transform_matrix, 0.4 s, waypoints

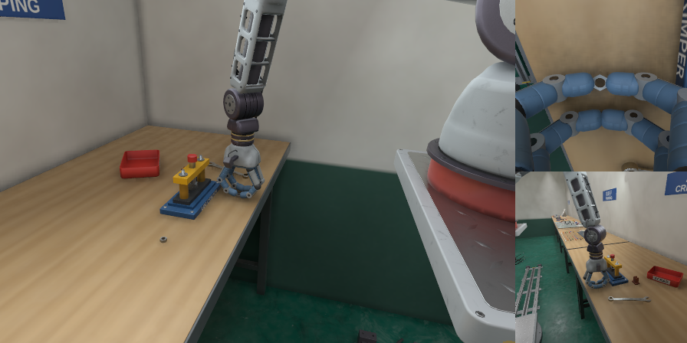R 587 -364 1, 0 0 -100, 99 -13 0, 9, tips 19 -13 130, 18 12 130, -18 6 130, -18 -6 130. Base. Camera 369 401 416, 21 -89 -40, -97 -24 4
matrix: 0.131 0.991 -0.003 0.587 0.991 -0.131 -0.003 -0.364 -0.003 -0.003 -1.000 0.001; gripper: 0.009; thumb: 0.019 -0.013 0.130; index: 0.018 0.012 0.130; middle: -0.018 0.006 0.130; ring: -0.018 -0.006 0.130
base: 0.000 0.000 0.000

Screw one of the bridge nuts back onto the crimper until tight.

matrix: -0.142 0.990 -0.008 0.620 0.990 0.142 -0.002 -0.365 -0.001 -0.009 -1.000 0.073; gripper: 0.000; thumb: 0.019 -0.009 0.128; index: 0.018 0.008 0.128; middle: -0.018 0.002 0.128; ring: -0.018 -0.003 0.127
